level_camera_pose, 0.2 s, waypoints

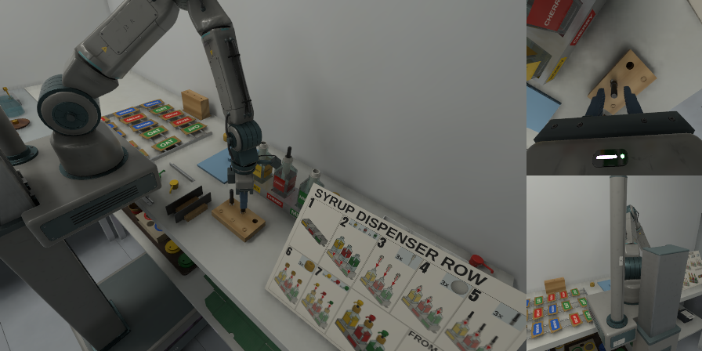R -26 568 559, 0 100 0, 11 0 -99, 35. Base. Camera 648, 4 64 76, 100 -6 0
R493642390500600500511500401035 B500500500

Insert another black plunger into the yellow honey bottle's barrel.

R494643390500600500509500400035
